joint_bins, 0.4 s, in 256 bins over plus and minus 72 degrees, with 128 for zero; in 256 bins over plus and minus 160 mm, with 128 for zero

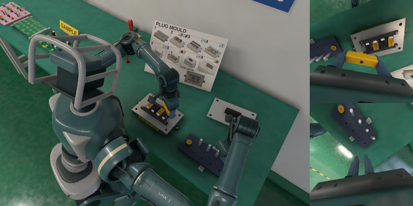R joints 130 76 -108 105 -75 109 -46, 381 -401 182, -1 0 -100, 97 -24 -1, 16. L joints 106 1 -83 95 -76 96 -99, 349 -85 152, 6 -1 -100, 24 97 1, 75. Torso joints 260. Base. Camera -48 -517 944, 37 49 -79, 82 -57 2

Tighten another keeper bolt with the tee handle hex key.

128 128 128 128 128 128 128 37 125 128 133 128 126 131 78 153 128 128 128 128
